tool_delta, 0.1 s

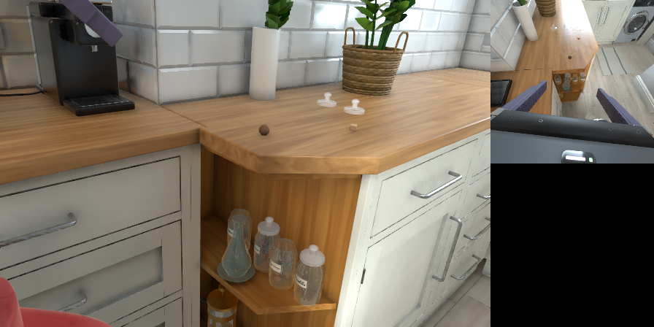R -214 33 593, 60 68 41, 49 9 -87, 127. Camera 658, 2 38 92, 100 -5 0

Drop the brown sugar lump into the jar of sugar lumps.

R520496537495497500461
